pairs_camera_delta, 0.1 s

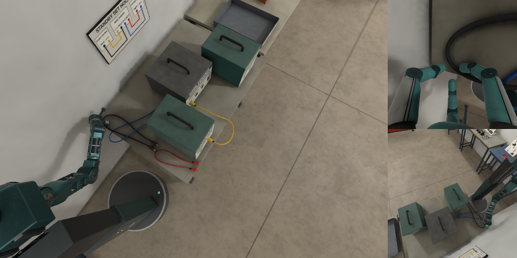R -652 -39 1368, -19 8 98, 54 84 4, 34, tips 0 -25 152, 22 13 152, -22 13 152. Base. Camera 2102, -3 -29 -96

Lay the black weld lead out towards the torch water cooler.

position x=-19 y=+36 z=-3 rotation rx=-1.2 ry=-0.2 rz=-2.8 grip=+1 thumb thumb_x=+0 thumb_y=+0 thumb_z=+0 index index_x=-1 index_y=+0 index_z=+0 middle middle_x=+1 middle_y=+0 middle_z=+0 | base forward=+0 left=+0 turn_left=+0.0
